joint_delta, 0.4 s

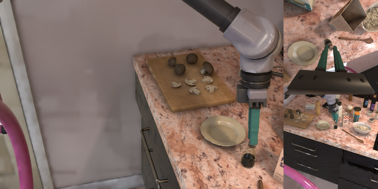R joints 71 76 -49 62 25 63 148, 131 -857 92, -24 -7 -97, -96 15 23, 17. Camera -487 -574 673, 81 -1 -59, -2 -100 0

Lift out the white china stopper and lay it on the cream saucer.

R497495496503493508499497
